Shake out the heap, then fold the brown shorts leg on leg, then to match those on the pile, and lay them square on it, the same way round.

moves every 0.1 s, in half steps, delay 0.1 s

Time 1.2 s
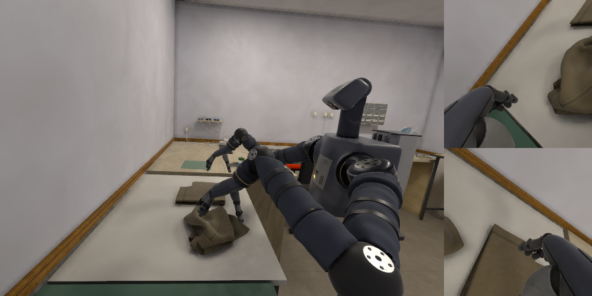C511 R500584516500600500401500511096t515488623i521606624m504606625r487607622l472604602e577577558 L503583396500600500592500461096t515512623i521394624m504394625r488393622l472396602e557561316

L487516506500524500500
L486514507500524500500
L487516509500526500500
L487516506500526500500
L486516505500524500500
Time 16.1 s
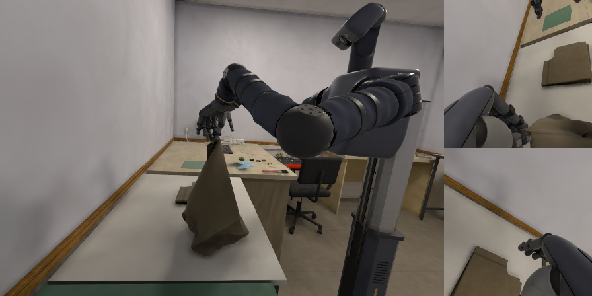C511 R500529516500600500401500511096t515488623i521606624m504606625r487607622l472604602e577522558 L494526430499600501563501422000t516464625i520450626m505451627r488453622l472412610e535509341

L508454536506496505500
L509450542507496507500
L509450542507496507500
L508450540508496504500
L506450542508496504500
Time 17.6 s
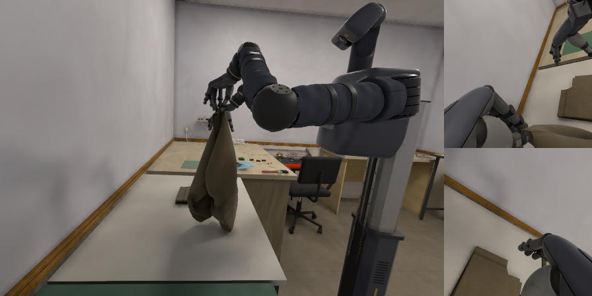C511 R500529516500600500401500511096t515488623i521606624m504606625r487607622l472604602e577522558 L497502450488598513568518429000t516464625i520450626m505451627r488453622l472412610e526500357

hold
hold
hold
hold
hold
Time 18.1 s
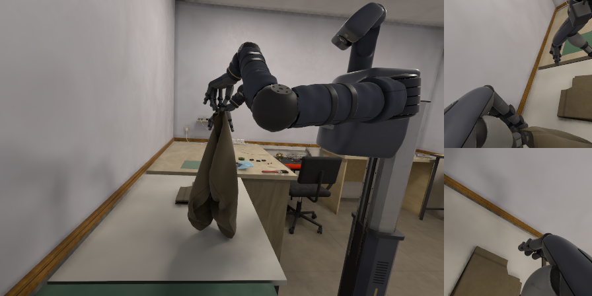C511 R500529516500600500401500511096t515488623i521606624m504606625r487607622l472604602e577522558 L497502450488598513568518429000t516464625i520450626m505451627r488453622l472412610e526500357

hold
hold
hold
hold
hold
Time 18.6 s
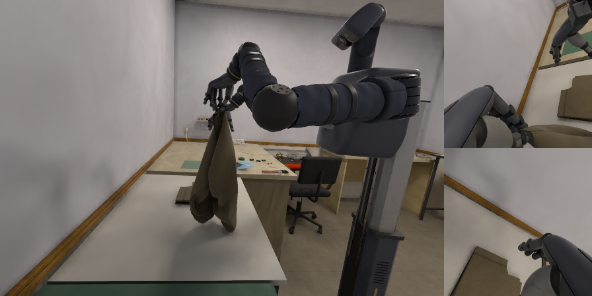C511 R500529516500600500401500511096t515488623i521606624m504606625r487607622l472604602e577522558 L497502450488598513568518429000t516464625i520450626m505451627r488453622l472412610e526500357

hold
hold
hold
hold
hold
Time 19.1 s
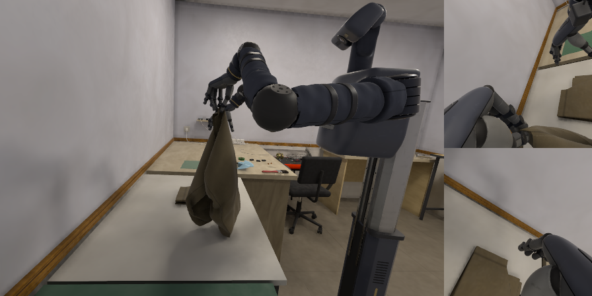C511 R500529516500600500401500511096t515488623i521606624m504606625r487607622l472604602e577522558 L497502450488598513568518429000t516464625i520450626m505451627r488453622l472412610e526500357

hold
hold
hold
hold
hold
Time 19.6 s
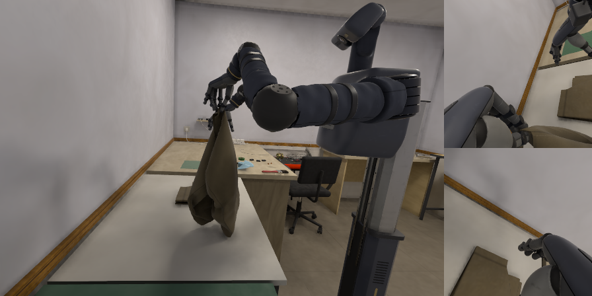C511 R500529516500600500401500511096t515488623i521606624m504606625r487607622l472604602e577522558 L497502450488598513568518429000t516464625i520450626m505451627r488453622l472412610e526500357

hold
hold
hold
hold
hold
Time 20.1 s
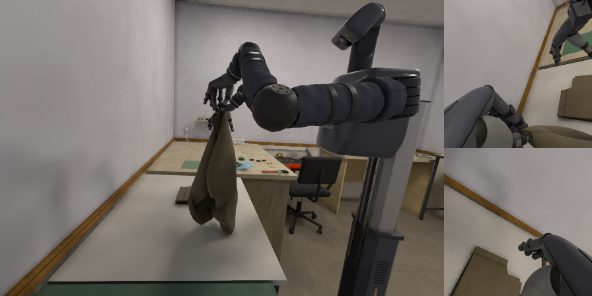C511 R500529516500600500401500511096t515488623i521606624m504606625r487607622l472604602e577522558 L497502450488598513568518429000t516464625i520450626m505451627r488453622l472412610e526500357

hold
hold
hold
hold
hold
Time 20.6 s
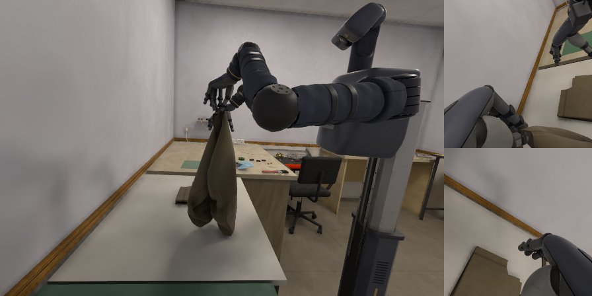C511 R500529516500600500401500511096t515488623i521606624m504606625r487607622l472604602e577522558 L497502450488598513568518429000t516464625i520450626m505451627r488453622l472412610e526500357

hold
hold
hold
hold
hold
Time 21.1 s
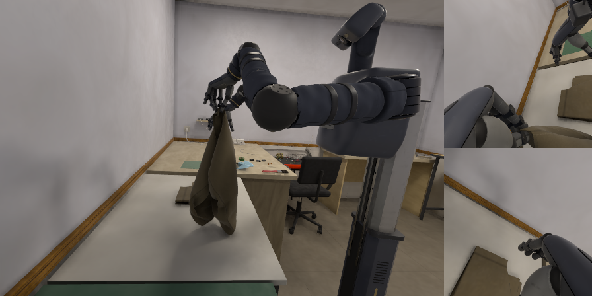C511 R500529516500600500401500511096t515488623i521606624m504606625r487607622l472604602e577522558 L497502450488598513568518429000t516464625i520450626m505451627r488453622l472412610e526500357

hold
hold
hold
hold
hold
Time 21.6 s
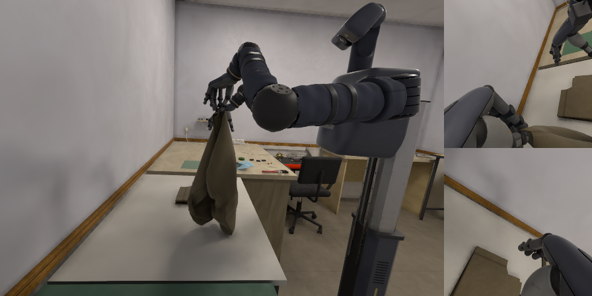C511 R500529516500600500401500511096t515488623i521606624m504606625r487607622l472604602e577522558 L497502450488598513568518429000t516464625i520450626m505451627r488453622l472412610e526500357

hold
hold
hold
hold
hold
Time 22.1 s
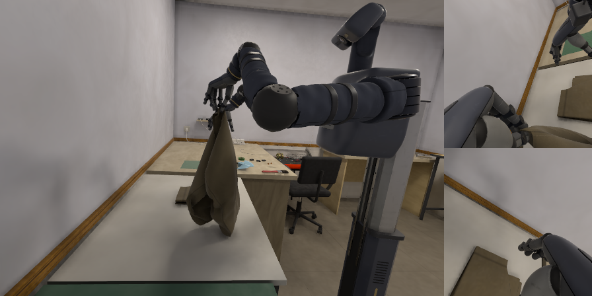C511 R500529516500600500401500511096t515488623i521606624m504606625r487607622l472604602e577522558 L497502450488598513568518429000t516464625i520450626m505451627r488453622l472412610e526500357

hold
hold
hold
hold
hold
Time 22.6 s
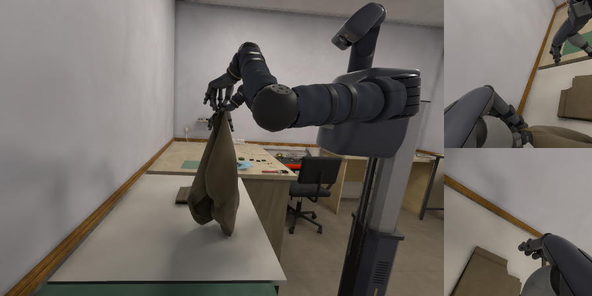C511 R500529516500600500401500511096t515488623i521606624m504606625r487607622l472604602e577522558 L497502450488598513568518429000t516464625i520450626m505451627r488453622l472412610e526500357

hold
hold
hold
hold
hold
hold
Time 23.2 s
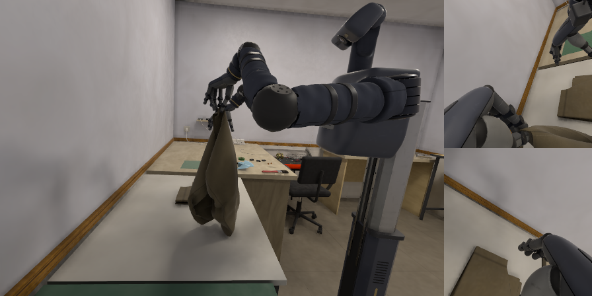C511 R500529516500600500401500511096t515488623i521606624m504606625r487607622l472604602e577522558 L497502450488598513568518429000t516464625i520450626m505451627r488453622l472412610e526500357

hold
hold
hold
hold
hold
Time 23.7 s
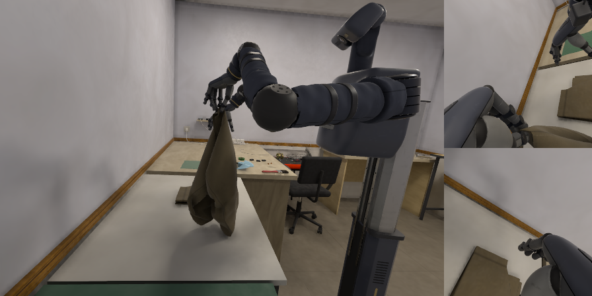C511 R500529516500600500401500511096t515488623i521606624m504606625r487607622l472604602e577522558 L497502450488598513568518429000t516464625i520450626m505451627r488453622l472412610e526500357

hold
hold
hold
hold
hold
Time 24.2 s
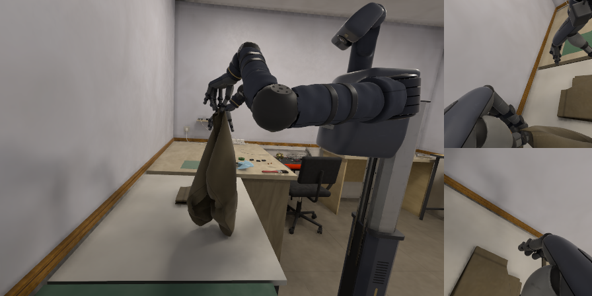C511 R500529516500600500401500511096t515488623i521606624m504606625r487607622l472604602e577522558 L497502450488598513568518429000t516464625i520450626m505451627r488453622l472412610e526500357

hold
hold
hold
hold
hold
hold
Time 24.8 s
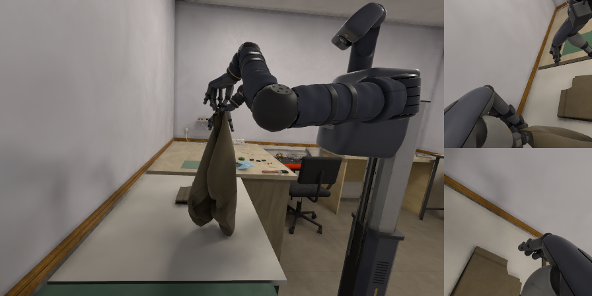C511 R500529516500600500401500511096t515488623i521606624m504606625r487607622l472604602e577522558 L497502450488598513568518429000t516464625i520450626m505451627r488453622l472412610e526500357

hold
hold
hold
hold
hold
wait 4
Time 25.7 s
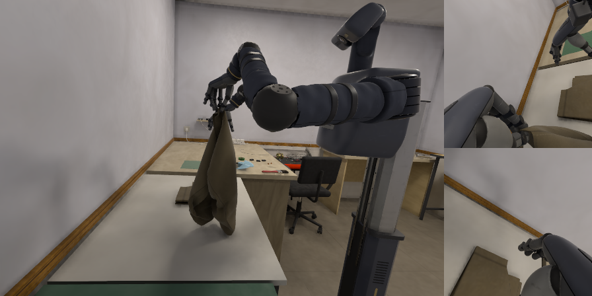C511 R500529516500600500401500511096t515488623i521606624m504606625r487607622l472604602e577522558 L497502450488598513568518429000t516464625i520450626m505451627r488453622l472412610e526500357

hold
hold
hold
hold
hold
